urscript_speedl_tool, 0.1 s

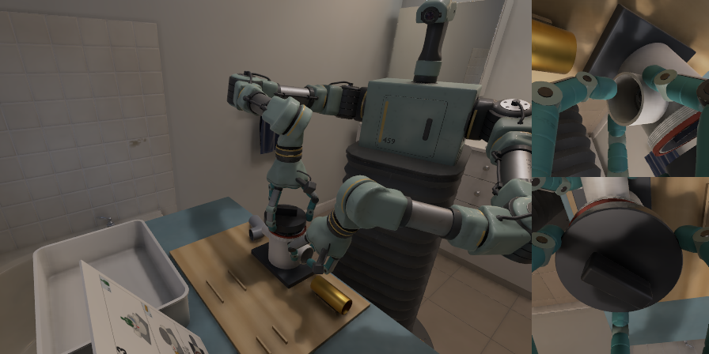R 57 369 610, 0 100 0, -100 0 5, 98, tips 0 -58 146, 49 28 146, -49 28 146. L 110 444 545, -30 86 40, -95 -24 -19, 33, tips 0 30 146, 11 -6 140, -26 -19 146. Base. Camera 525, 1 40 92, 100 -3 0

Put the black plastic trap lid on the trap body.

speedl(in_tool([0.000, -0.009, 0.033, 0.00, 0.01, 0.05]), a=5) # right
rq_move(106) # right
set_thumb([0.000, 0.000, 0.000]) # right
set_index([0.000, 0.000, 0.000]) # right
set_middle([0.000, 0.000, 0.000]) # right
speedl(in_tool([0.000, 0.000, 0.000, 0.00, 0.00, 0.00]), a=5) # left
rq_move(222) # left
set_thumb([0.000, -0.024, -0.009]) # left
set_index([-0.033, 0.018, -0.019]) # left
set_middle([0.031, 0.020, -0.019]) # left
set_base([0.000, 0.000, 0.00])
